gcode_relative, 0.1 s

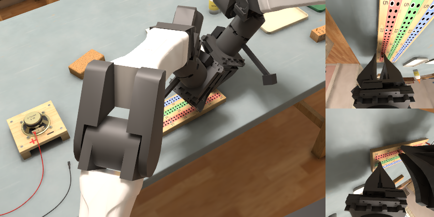R 514 -131 28, 14 54 -83, -13 84 52, 0. L 474 -68 34, 14 -46 -87, 95 32 -1, 20. Camera -20 182 665, 62 -21 -75, -39 -92 -6

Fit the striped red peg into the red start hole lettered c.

T2 G91 G1 X1.3 Y-1.3 Z0.2 A-0.3 B-0.3 C0.0 S20.1
